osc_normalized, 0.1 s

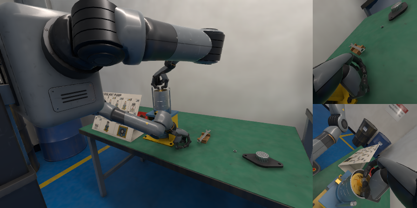R 577 14 307, 1 0 -100, -17 99 0, 0, tips 17 34 107, 25 58 108, 6 43 72, -13 40 64. L 523 -147 -1, 1 1 -100, -94 34 -1, 1, tips 17 -33 107, 25 -57 109, 6 -45 63, -14 -42 57. Base. Camera -94 -499 456, 74 61 -27, 62 -78 -8

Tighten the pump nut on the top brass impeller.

[0.005, -0.006, -0.003, -0.010, 0.002, -0.207, 1.00, 0.004, 0.012, 0.000, 0.000, 0.000, 0.000, 0.000, 0.000, 0.000, 0.000, 0.000, 0.000, 0.000, 0.000, 0.000, 0.000, 0.000, 0.000, 1.00, 0.000, 0.000, 0.000, 0.000, 0.000, 0.000, 0.000, 0.000, 0.000, 0.000, 0.000, 0.000, 0.000, 0.000, 0.000]
